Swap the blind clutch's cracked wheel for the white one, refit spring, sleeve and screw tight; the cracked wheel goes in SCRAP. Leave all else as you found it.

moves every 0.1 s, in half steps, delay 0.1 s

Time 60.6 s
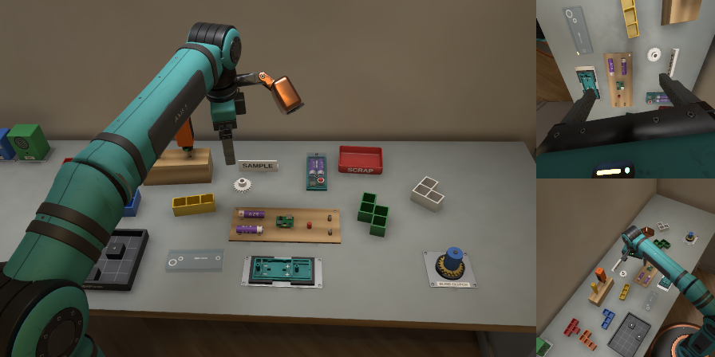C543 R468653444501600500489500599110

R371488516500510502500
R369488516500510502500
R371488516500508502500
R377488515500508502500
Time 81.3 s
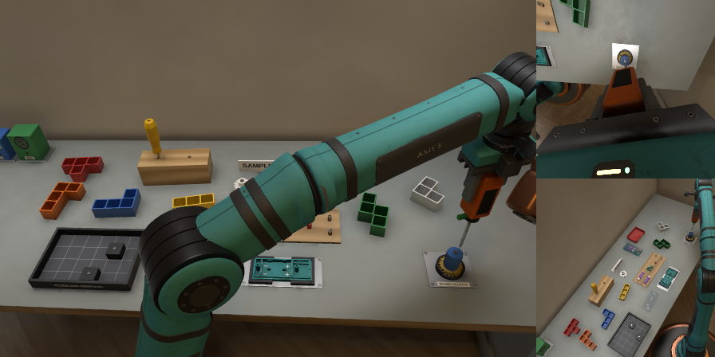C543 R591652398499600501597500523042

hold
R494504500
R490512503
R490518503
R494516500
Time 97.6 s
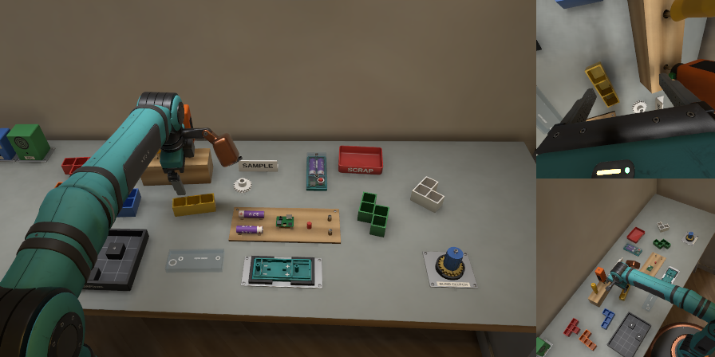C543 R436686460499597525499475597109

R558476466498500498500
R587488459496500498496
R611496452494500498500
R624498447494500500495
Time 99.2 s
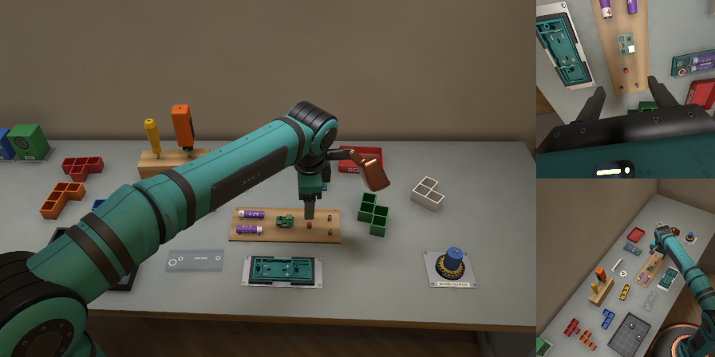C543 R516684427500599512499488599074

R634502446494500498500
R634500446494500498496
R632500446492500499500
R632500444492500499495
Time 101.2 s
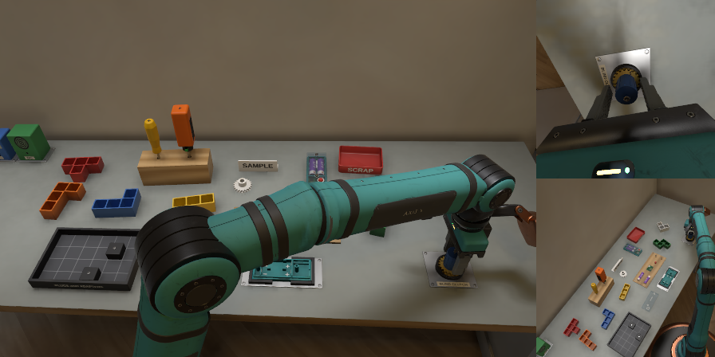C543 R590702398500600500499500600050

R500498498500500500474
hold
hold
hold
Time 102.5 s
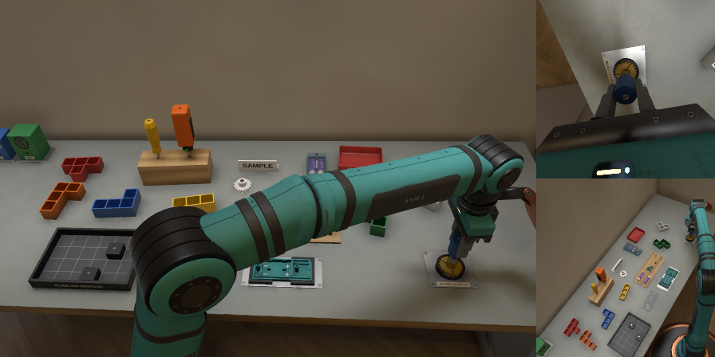C543 R590689398500600500499500600031

R495492565
R493520591
R492540603
R493554593
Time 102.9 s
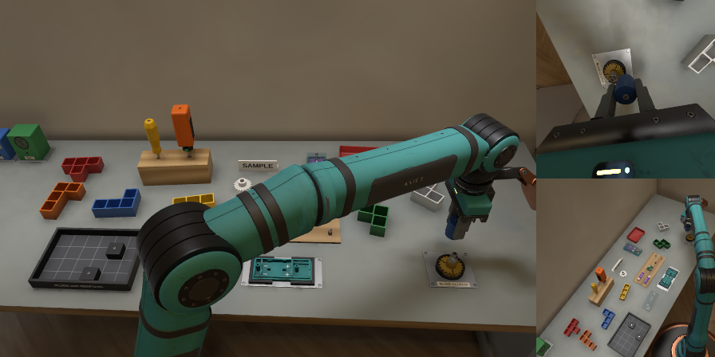C543 R589686408500600500499500600031

R495564571
R495570540
R497566518
R496552504
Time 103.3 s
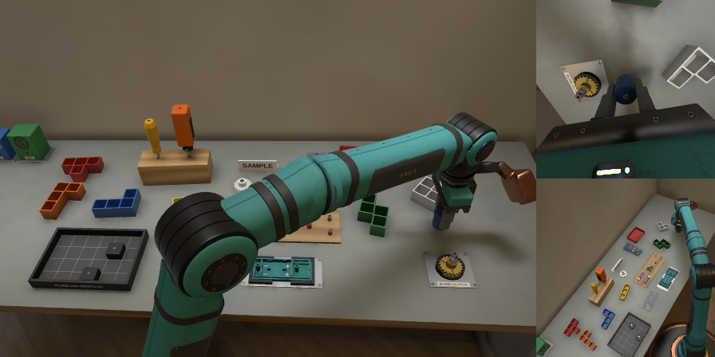C543 R588697422500600499499501600031

R498536498
R498524496
R500518496
R500512498
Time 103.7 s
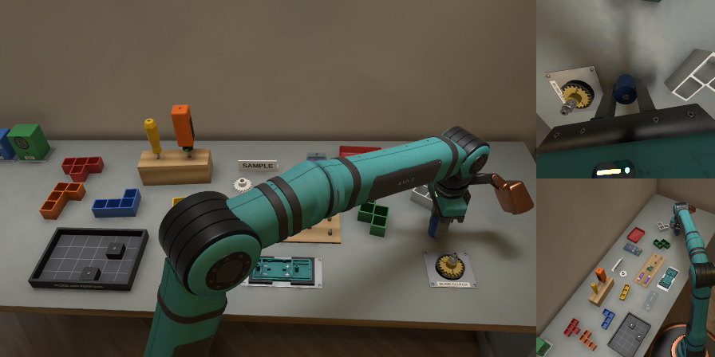C543 R588705423500600500499500600031

hold
hold
R498498498500500500519
hold
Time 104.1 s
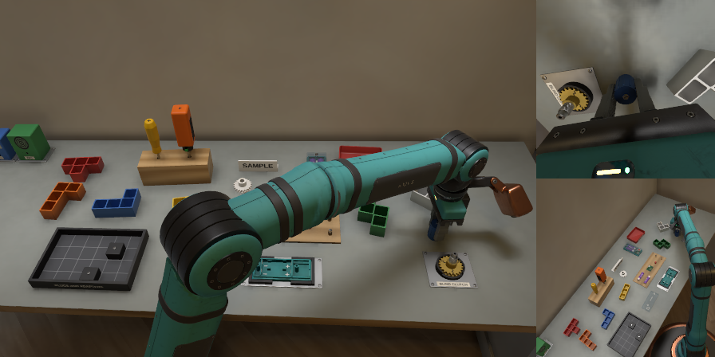C543 R588707423500600500499500600031

hold
hold
R498494498
R500482498
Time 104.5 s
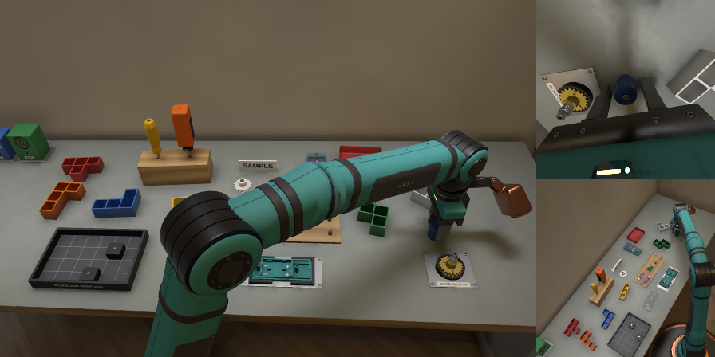C543 R588707423500600500499500600050

R500466498
R500446498
R498432496
R497426486
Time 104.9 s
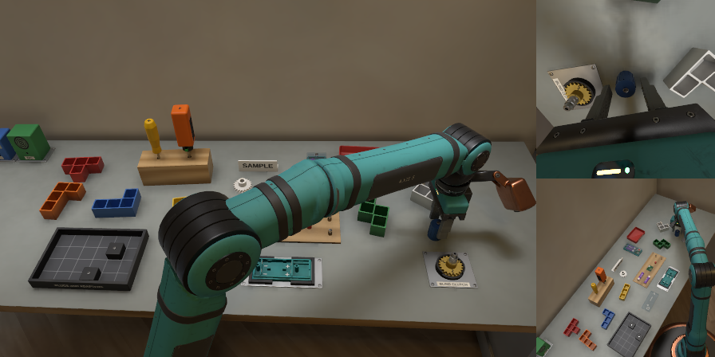C543 R588701423500600500499500600050

R500428470502500500491
R502446440
R504464413500500500485
R502482396
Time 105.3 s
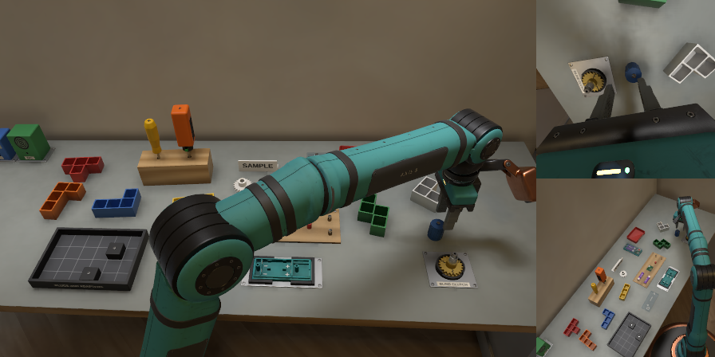C543 R589690417500600500499500600034

R502494398
R500518420
R500540446
R500552472
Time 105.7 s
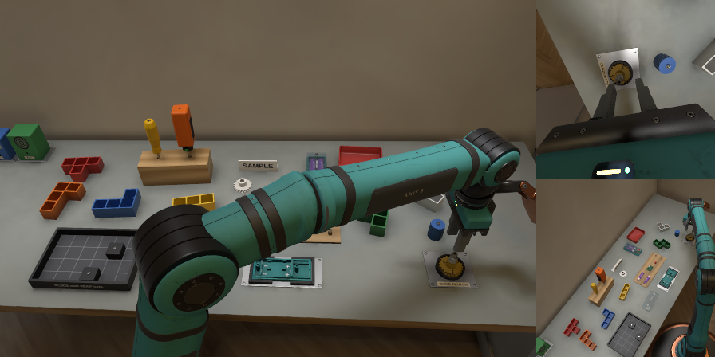C543 R589691401500600500499500600034

R499550488500500498500
R500540496
R498532498
hold
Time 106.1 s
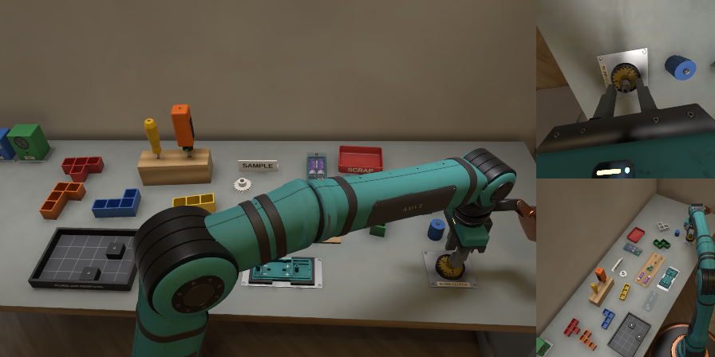C543 R589700399500600500499500600034

R498506498
hold
R498498498500500500476
hold
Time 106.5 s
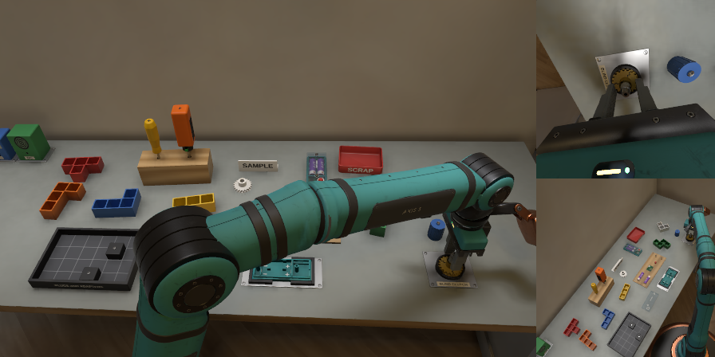C543 R589702399500600500499500600034

hold
hold
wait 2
R498482498
R498464498
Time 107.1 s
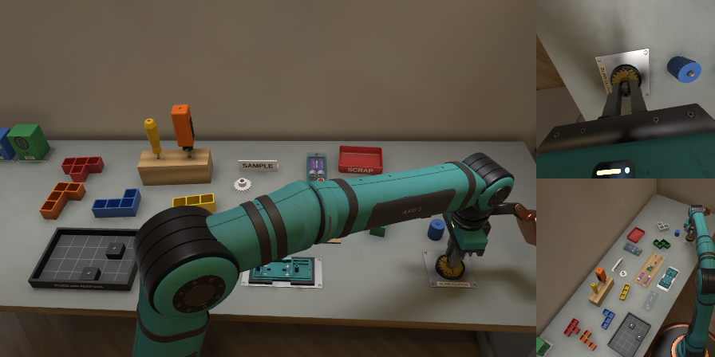C543 R589702399500600500499500600015

R498446498
R498438498
R490440499
R480450499
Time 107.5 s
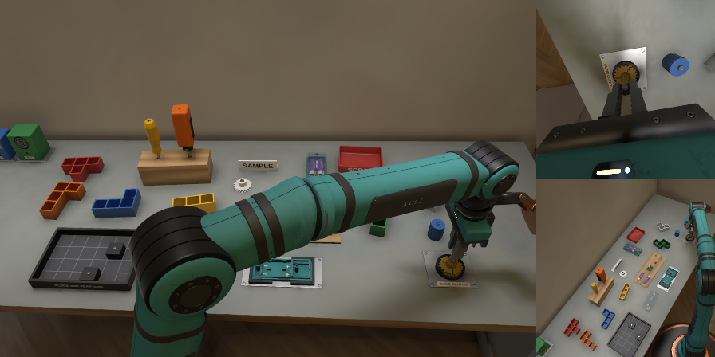C543 R589693399500600500499500600015

R456474501
R432500503
R408522505
R396534506
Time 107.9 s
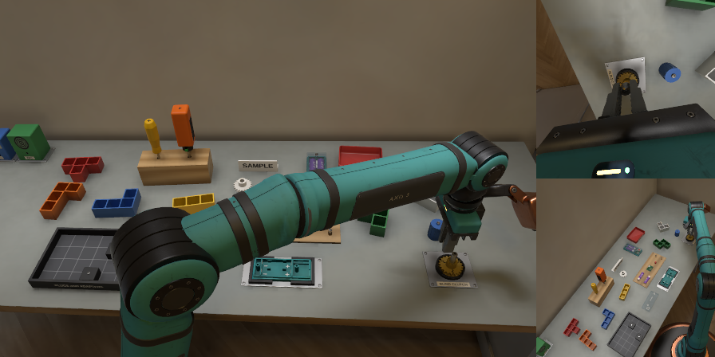C543 R581690399500600500499500600015

R406548505
R430560503
R460566503
R482564499
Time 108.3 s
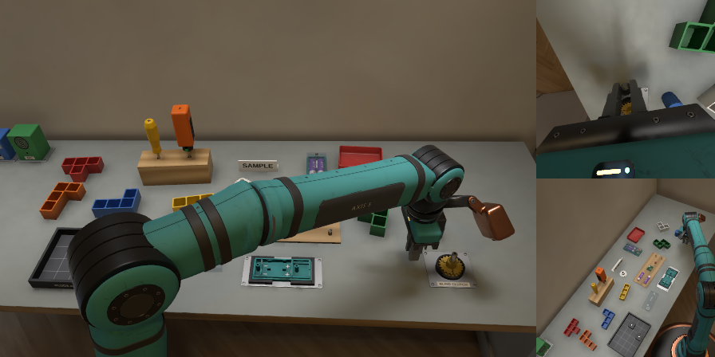C543 R566699400500600500499500600015

R494548498
R498534498
R498522498
R498518498
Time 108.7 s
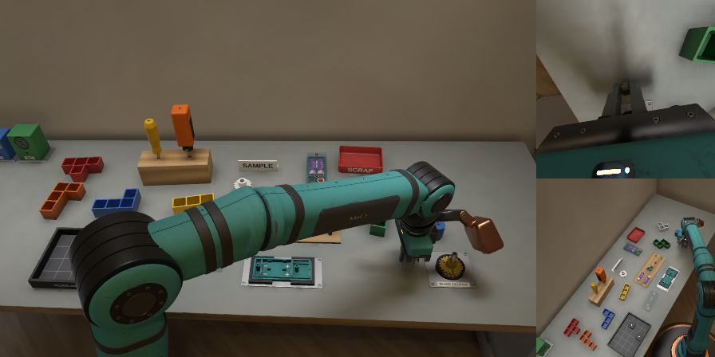C543 R565708400500600500499500600015

R500510498
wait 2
R498498498
hold
R498498498500500500518
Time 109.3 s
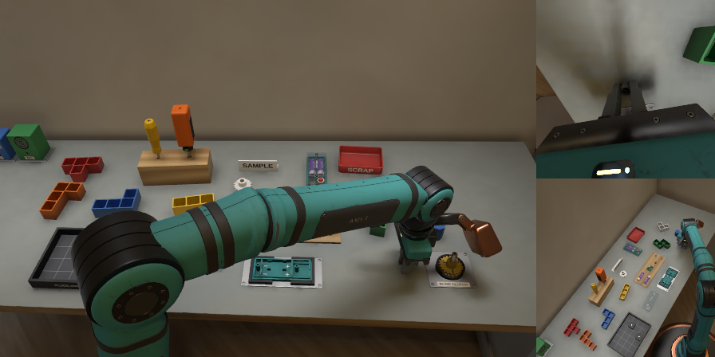C543 R565710400500600500499500600015

hold
hold
hold
R498494498
R498478498
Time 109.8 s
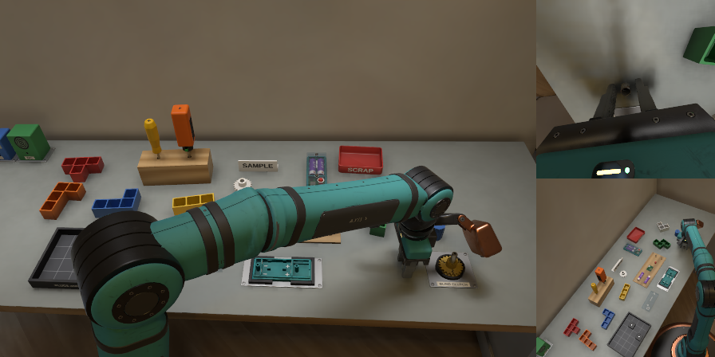C543 R565710400500600500499500600033

R502458498
R512436497
R530424498500500500503
R562426493
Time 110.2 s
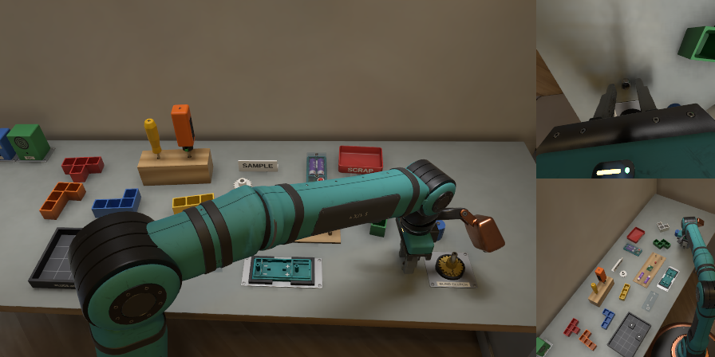C543 R566704400500600500499500600033

R590436491
R602450490
R596464493
R572494493
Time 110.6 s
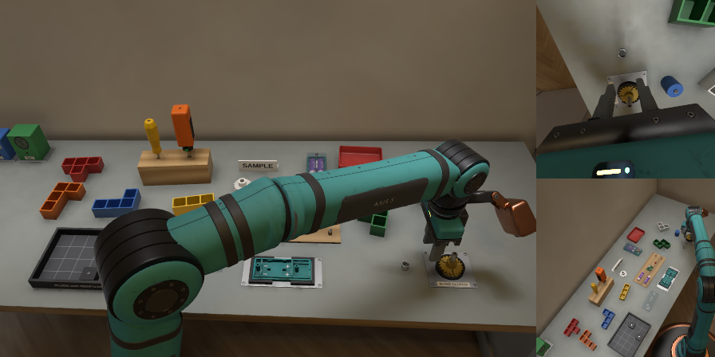C543 R579693399500600500499500600036

R546526495
R522554496
R508566497
R502560498
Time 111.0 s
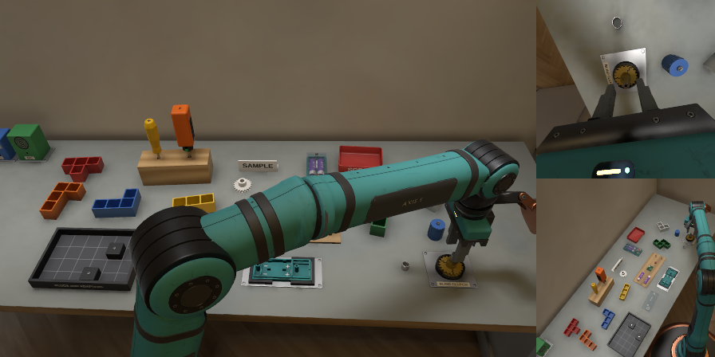C543 R589696399500600500499500600036

R498548498
R498526498
hold
hold
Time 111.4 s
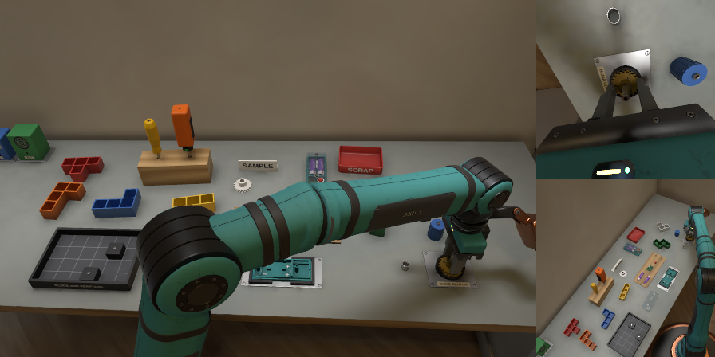C543 R589705399500600500499500600036

hold
R498498498502500500476
hold
hold
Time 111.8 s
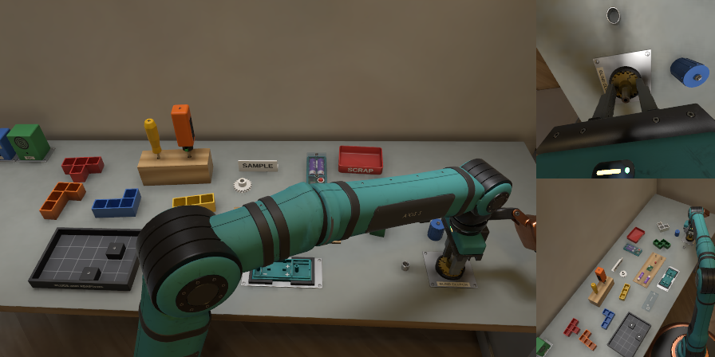C543 R589705399500600500499500600024

hold
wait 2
R500480498
R500464498
R498446498
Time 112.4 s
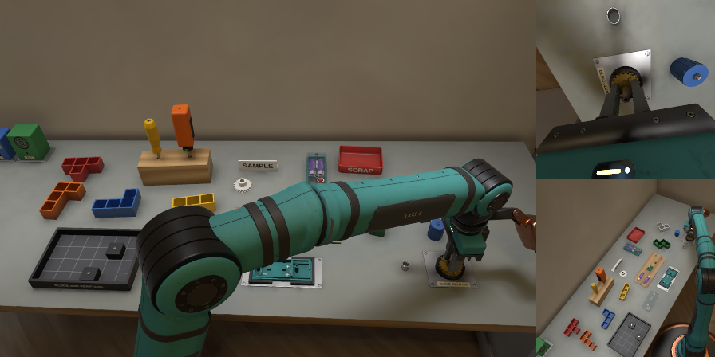C543 R590704399500600500499500600021

R498438498
R498434498
R498434500
R495438508
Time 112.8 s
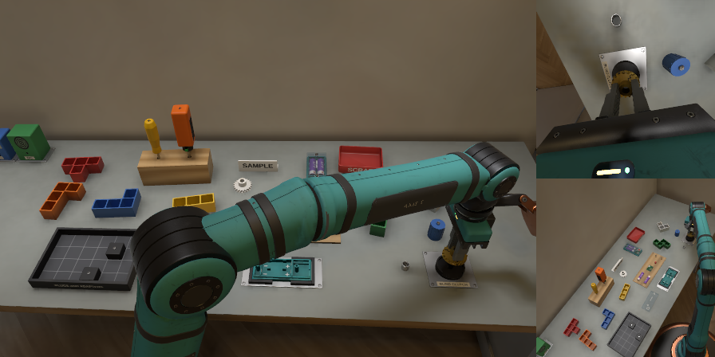C543 R589694398500600500499500600021

R488442525
R478460554
R466480581
R456496606
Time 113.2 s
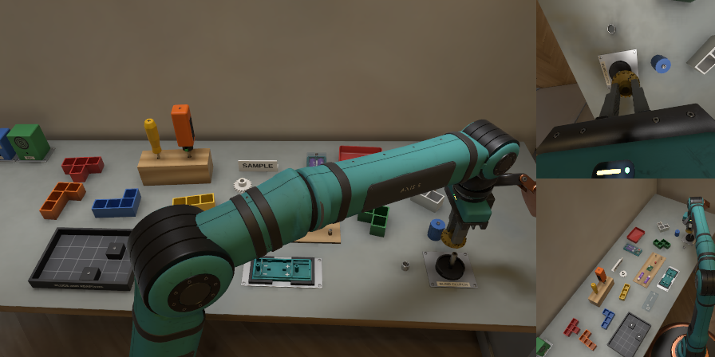C543 R587685404500600500499500600021

R451500618500500500500
R449500624
R449502626
R449502624
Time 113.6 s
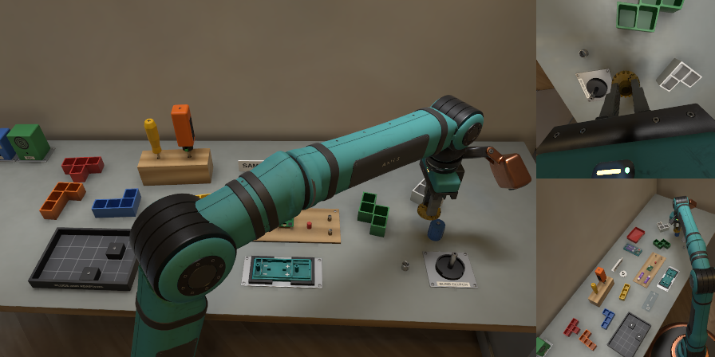C543 R579686425500600500499500600021

R449502624
R447500624
R447502624
R447502624
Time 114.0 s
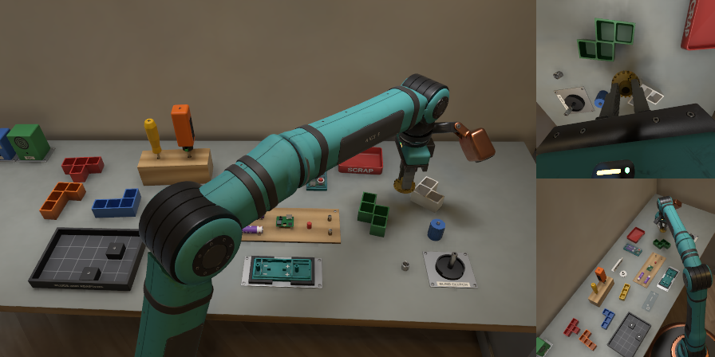C543 R570686447500600500499500600021

R449500624
R449500624
R449500624
R451502620
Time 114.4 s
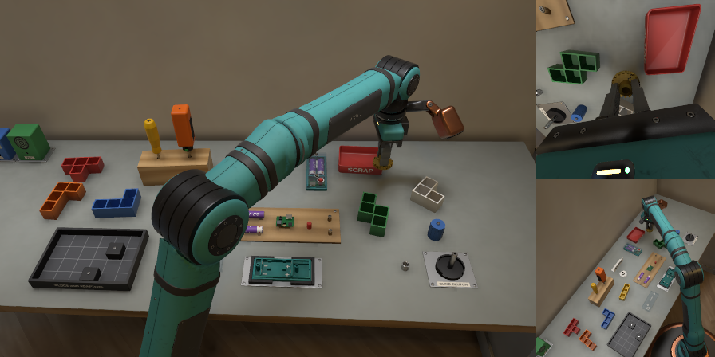C543 R561687469500600500499500600021

R454500610
R463500589
R473498564
R483498535
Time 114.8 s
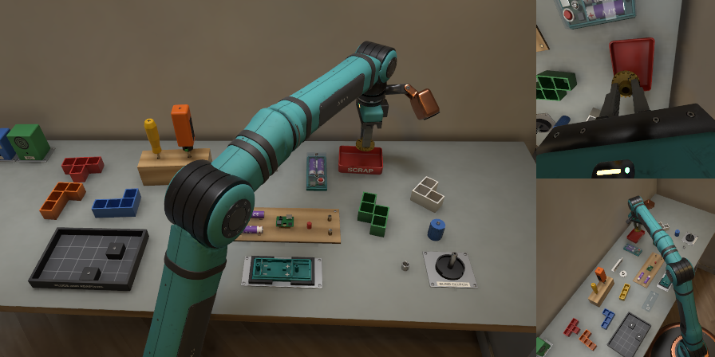C543 R554688487500600500499500600021

hold
hold
hold
R498518498
R498544498
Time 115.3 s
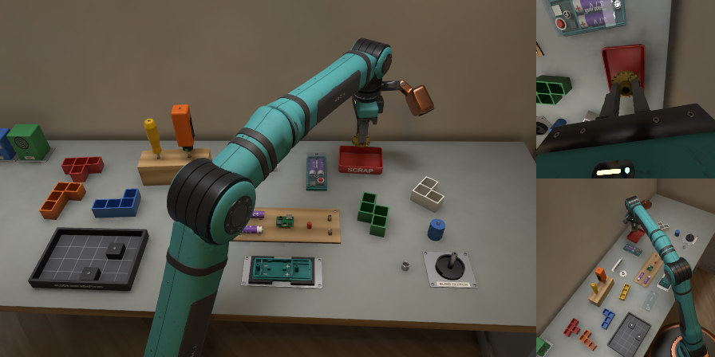C543 R552688491500600500499500600021

R500570498
R500578498
R500566498
R498548496
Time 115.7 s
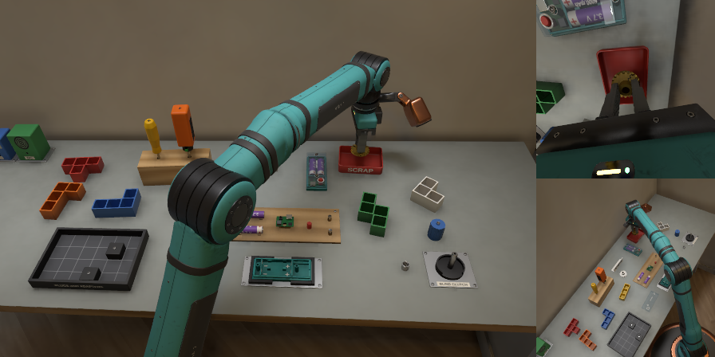C543 R553698491500600500499500600021

R498530496
R498522498
hold
hold
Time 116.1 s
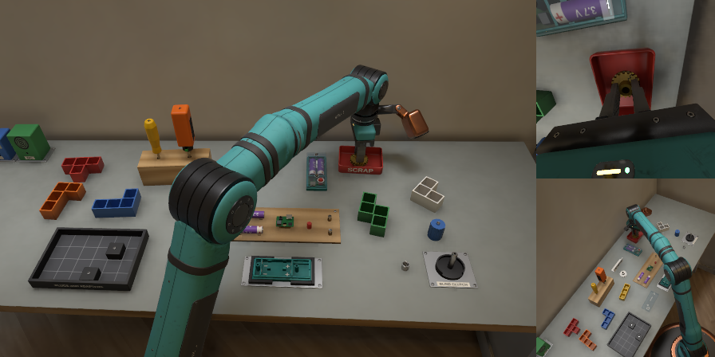C543 R553706490500600500499500600021

hold
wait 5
R500496498500500500517
hold
hold
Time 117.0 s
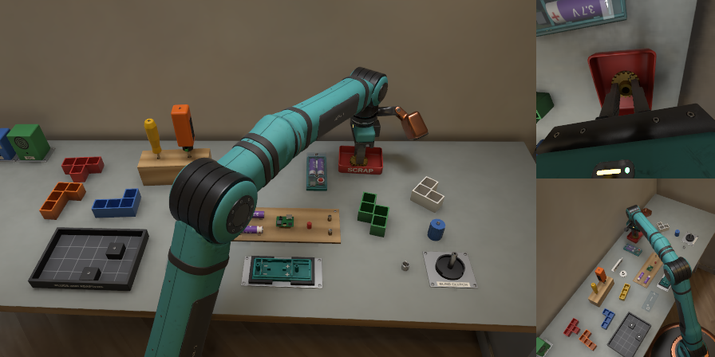C543 R553707491500600500499500600028

R498496498
R498486498
R498470498
R492450497
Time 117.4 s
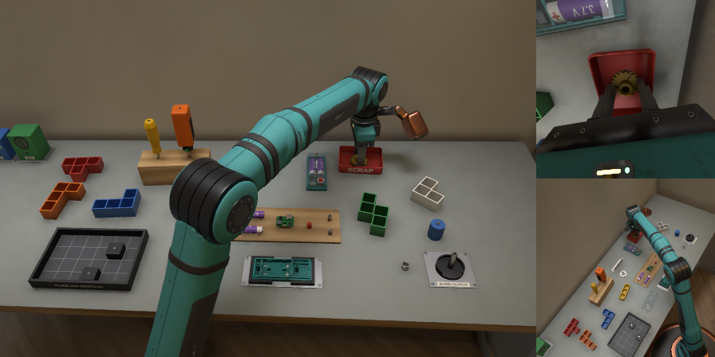C543 R553706491500600500499500600038

R477436494500496500500
R451436488500492500500
R418450480500484500500
R392466472500480500500
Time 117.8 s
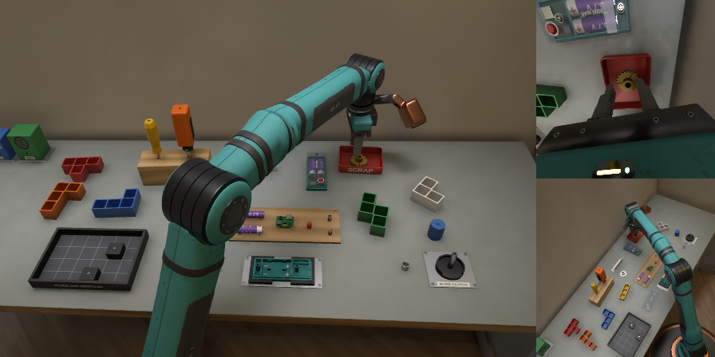C543 R548696490500600500496500600038

R373476467500478500500
R365484468500476500500
R363490466500476500500
R363494466500474500500
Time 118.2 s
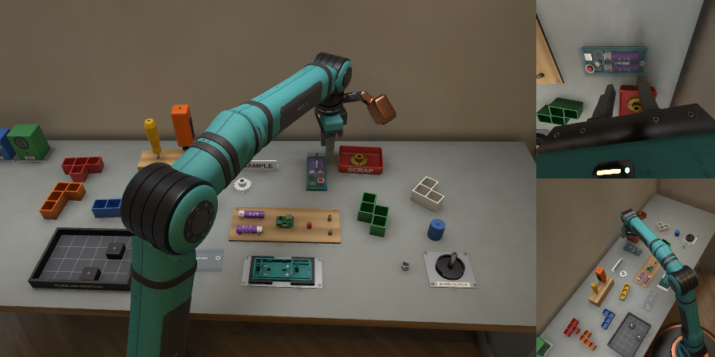C543 R526693484500600500482500598038

R363496466500476500500
R363496466500476500500
R363498466500476502500
R363498466500474502500
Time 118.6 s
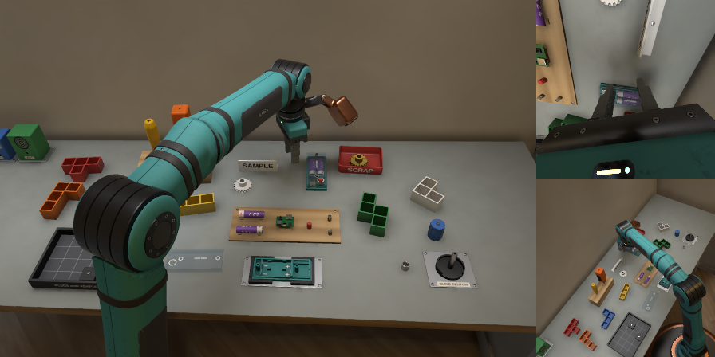C543 R503693479501600500468501595038

R365498468500474502500
R371500469500476500500
R386504472500480500500
R414514478500486502500
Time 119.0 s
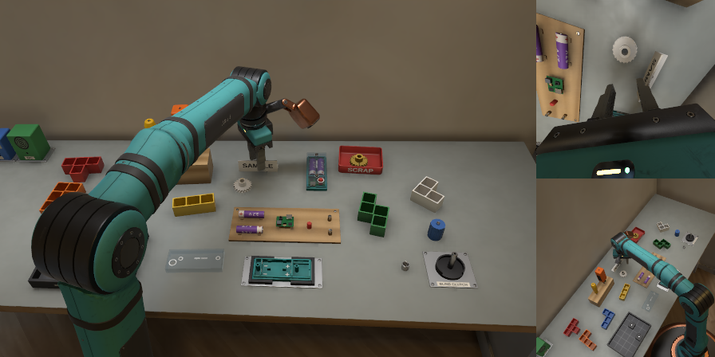C543 R480693473501600500454501589038

R447528486500490502500
R475530492
R490520497
hold
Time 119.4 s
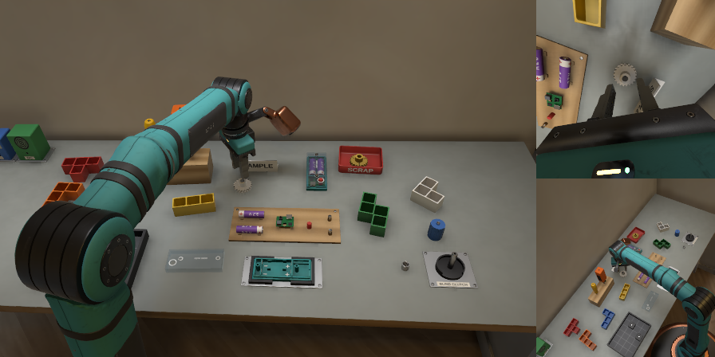C543 R471698471500600500449501586038

R498498498
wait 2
R500520496
R502540496
R502552496
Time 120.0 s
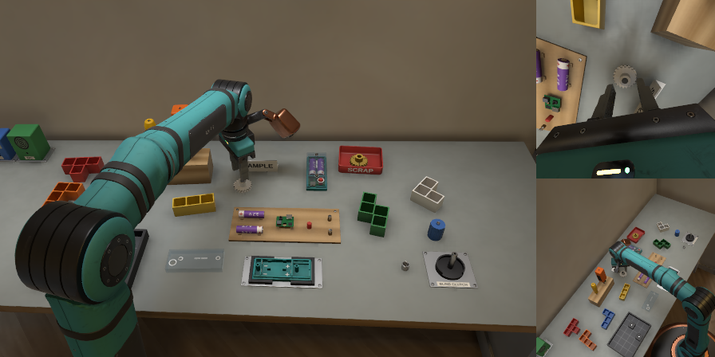C543 R471700471500600500449500586038

R502546496
R500528496
hold
R498500498
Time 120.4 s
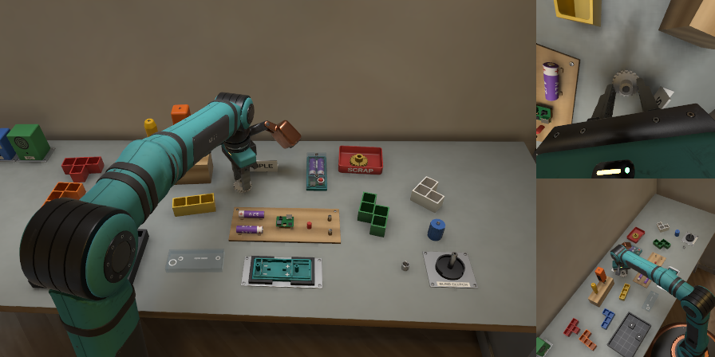C543 R471708471500600500449500586038

hold
R498496498500500500475
hold
hold
hold
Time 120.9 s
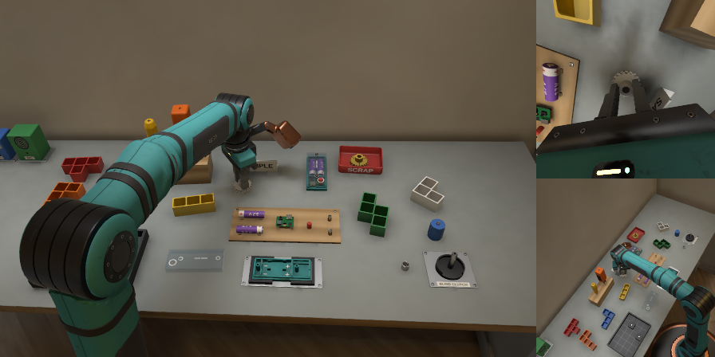C543 R471708471500600500449500586020

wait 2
R498484500502500500504
R500466498
R506438494502504500500
R517418485500508500500
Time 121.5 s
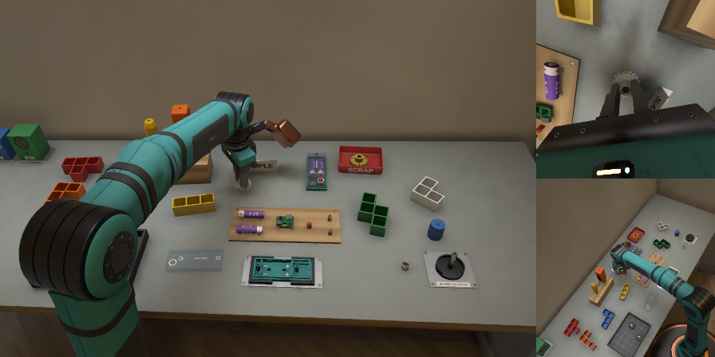C543 R471706471500600500449500586020

R544416469500518500500
R571430453500528500500
R598450439500536500500
R609464432498540498500
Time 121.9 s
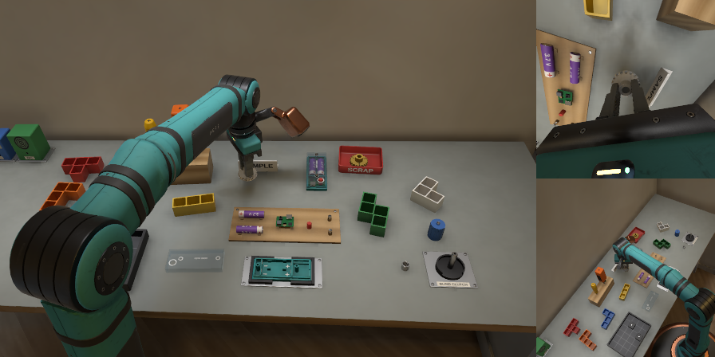C543 R478693467500600501457499590020

R613472427498542498500
R615476425498542498500
R617480423500536498500
R617484423500528498500
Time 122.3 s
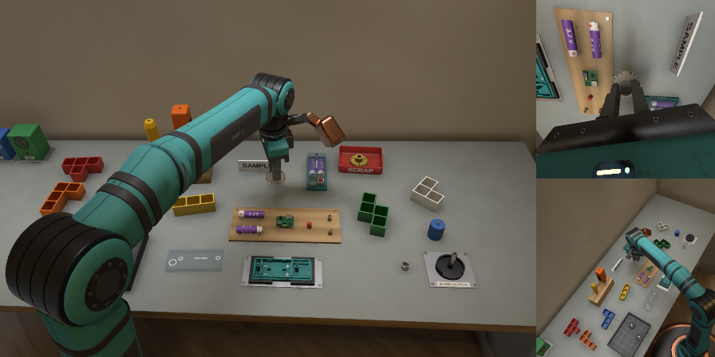C543 R497687455499600500481500598020

R617490425500518498500
R617494425498510498500
R619496425
R619498423498502498500
